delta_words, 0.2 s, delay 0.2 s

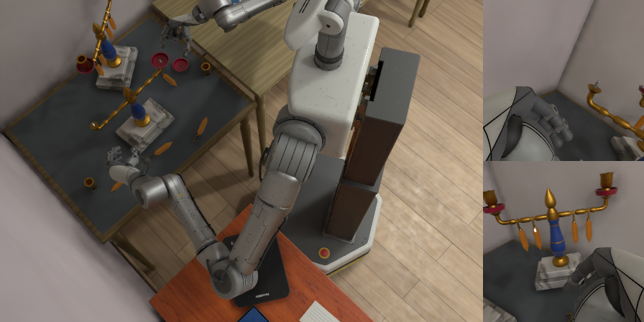R -339 1537 1058, -30 75 -59, -88 1 47, 47, tips 12 7 134, 17 94 135, 7 47 80, -11 43 71. L -471 1509 659, -3 54 84, 100 0 4, 29, tips 15 -28 134, 24 -73 136, 7 -74 136, -11 -75 132. Base. Camera 1702, -6 92 38, 100 7 0

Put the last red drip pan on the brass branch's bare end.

R right 12 down 80 away 50 cw 3 tipleft 1 open 1t500499500i500500500m500500499r500500500 L right 0 close 1t500500500i500500500m500500500 B500500500
